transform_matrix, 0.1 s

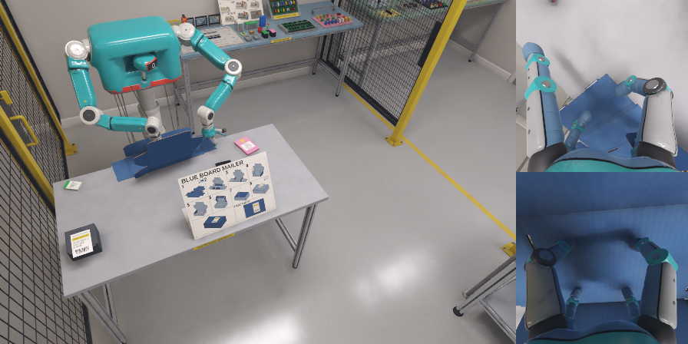R 387 -44 865, 0 0 -100, 71 70 1, 99, tips 0 -56 123, 56 0 123, 0 56 123, -56 0 123. L 421 248 885, 0 10 -100, 99 13 1, 47, tips 0 30 111, 92 0 113, 0 -30 111, -95 0 110. Base. Camera 1775 -200 2185, -59 33 -74, 44 90 5
right matrix: -0.701 0.713 0.003 0.387 0.713 0.701 0.005 -0.044 0.002 0.005 -1.000 0.865; gripper: 0.099; thumb: 0.000 -0.056 0.123; index: 0.056 0.000 0.123; middle: 0.000 0.056 0.123; ring: -0.056 0.000 0.123
left matrix: -0.132 0.991 -0.003 0.421 0.986 0.131 0.099 0.248 0.099 0.010 -0.995 0.885; gripper: 0.047; thumb: 0.000 0.030 0.111; index: 0.092 0.000 0.113; middle: 0.000 -0.030 0.111; ring: -0.095 0.000 0.110
base: 0.000 0.000 0.000

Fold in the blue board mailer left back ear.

right matrix: -0.701 0.713 0.010 0.385 0.713 0.701 -0.010 -0.046 -0.014 0.000 -1.000 0.853; index: 0.060 0.000 0.124; middle: 0.000 0.057 0.123
left matrix: -0.249 0.968 -0.016 0.393 0.964 0.249 0.097 0.220 0.098 0.009 -0.995 0.889; index: 0.095 0.000 0.109; middle: 0.000 -0.031 0.112; ring: -0.097 0.000 0.108
